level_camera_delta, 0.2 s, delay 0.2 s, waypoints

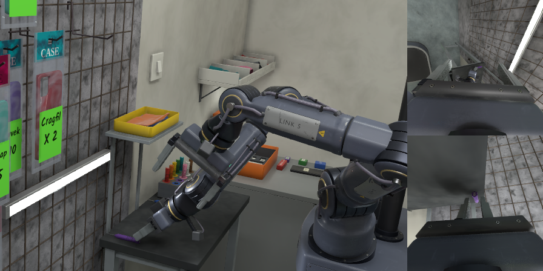R -98 681 1349, -67 71 24, -37 -3 -93, 24. L -6 423 1077, -45 87 22, -82 -50 28, 110. Base. Camera 713, 3 28 96, 99 -10 0

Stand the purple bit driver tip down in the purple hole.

R499501500500500500500 L500500500500500500500 B500501500
